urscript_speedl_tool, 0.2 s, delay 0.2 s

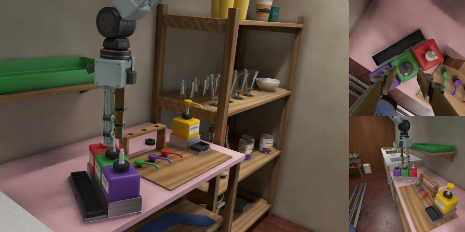R -162 375 996, 0 100 0, 21 0 98, 61. Base. Camera 580, 2 29 96, 100 -7 0

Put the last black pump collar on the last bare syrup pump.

speedl(in_tool([0.001, 0.212, -0.027, 0.02, 0.04, -0.04]), a=5)
rq_move(167)
set_base([0.000, 0.000, 0.00])
